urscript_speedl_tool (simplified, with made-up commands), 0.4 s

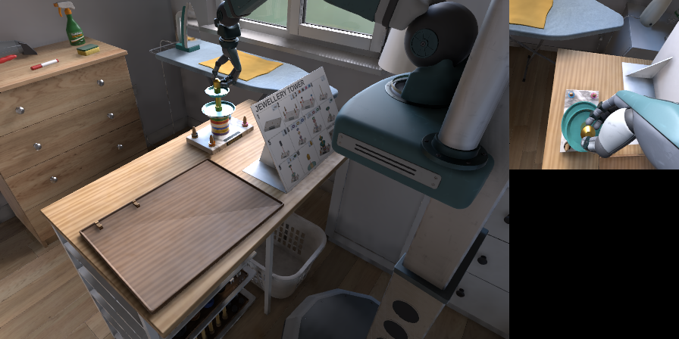R -132 474 1150, -64 76 -5, 75 64 19, 20, tips 13 28 124, 23 61 125, 5 65 124. Base. Camera 1534, 0 61 79, 100 0 0

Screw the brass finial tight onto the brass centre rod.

speedl(in_tool([-0.007, -0.001, 0.001, -0.14, 0.81, 1.28]), a=5)
rq_move(240)
set_thumb([0.000, 0.000, 0.000])
set_index([0.000, 0.000, 0.000])
set_middle([0.000, 0.000, 0.000])
set_base([0.000, 0.000, 0.000])
